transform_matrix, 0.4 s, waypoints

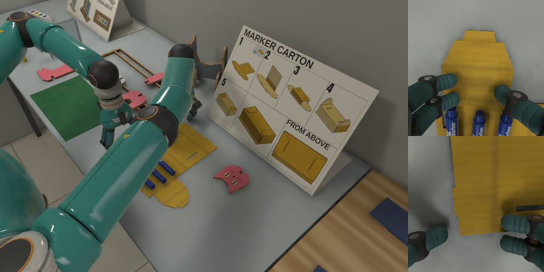R 611 75 8, -9 0 -100, -100 -3 9, 51, tips 0 -37 133, 12 32 131, -12 31 131. L 428 103 19, -1 -12 -99, 100 1 -2, 38, tips 0 28 145, 12 -28 145, -12 -25 146. Base. Camera 158 -535 712, 47 52 -71, 74 -68 -1
right matrix: 0.026 -0.996 -0.089 0.611 -1.000 -0.026 0.003 0.075 -0.005 0.088 -0.996 0.008; gripper: 0.051; thumb: 0.000 -0.037 0.133; index: 0.012 0.032 0.131; middle: -0.012 0.031 0.131
left matrix: -0.012 1.000 -0.014 0.428 0.993 0.010 -0.120 0.103 -0.120 -0.015 -0.993 0.019; gripper: 0.038; thumb: 0.000 0.028 0.145; index: 0.012 -0.028 0.145; middle: -0.012 -0.025 0.146
base: 0.000 0.000 0.000

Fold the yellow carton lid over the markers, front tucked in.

right matrix: 0.032 -0.993 -0.118 0.608 -0.999 -0.032 0.004 0.074 -0.008 0.118 -0.993 0.002; gripper: 0.033; thumb: 0.000 -0.027 0.133; index: 0.012 0.023 0.128; middle: -0.012 0.023 0.129
left matrix: -0.012 1.000 -0.025 0.427 0.992 0.009 -0.125 0.104 -0.124 -0.026 -0.992 0.009; gripper: 0.031; thumb: 0.000 0.025 0.144; index: 0.012 -0.023 0.145; middle: -0.012 -0.024 0.146
base: 0.000 -0.001 0.000
